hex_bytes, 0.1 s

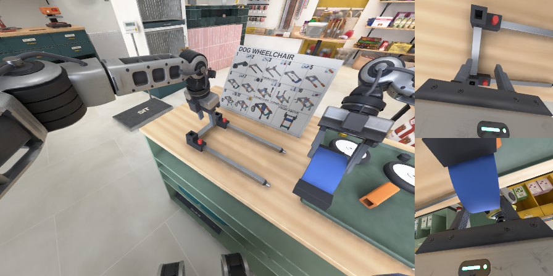R 300 281 217, -35 80 -48, 74 -8 -67, 64. L -1 315 436, 17 97 19, 74 0 -67, 50. Base. Head -7 43. Camera 408, 0 69 73, 100 0 0

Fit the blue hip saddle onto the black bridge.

80080080080080080083C8008008008008008008A9800800861800800
